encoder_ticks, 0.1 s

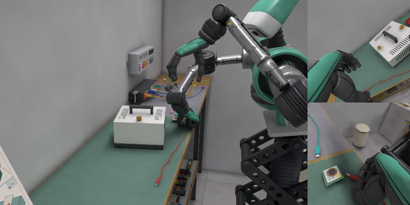R joints 96 -1 -106 77 -82 115 49, 418 -19 -4, 25 -31 -92, -78 -63 -1, 0, tips 17 36 105, 19 55 107, 6 44 65, -10 41 58, -21 40 52. L joints -31 85 87 131 94 -96 36, 373 332 308, 0 0 -100, -100 0 0, 61, tips 15 -9 125, 21 -85 126, 4 -85 125, -12 -86 122, -27 -87 110. Torso joints 189. Base. Camera 247 1326 538, 22 -93 -30, -97 -23 1
3137,2032,837,2923,1110,3351,2608,0,17,36,105,19,55,107,6,44,65,-10,41,58,-21,40,52,1695,3011,3036,3540,3121,951,2458,61,15,-9,125,21,-85,126,4,-85,125,-12,-86,122,-27,-87,110,189,0,0,2048

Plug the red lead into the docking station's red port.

3162,2034,825,2934,1135,3344,2609,0,18,40,103,20,52,105,6,45,63,-10,42,56,-21,40,52,1696,3011,3036,3540,3122,950,2458,61,15,-9,125,21,-84,126,4,-84,125,-12,-86,122,-27,-87,109,189,0,0,2048
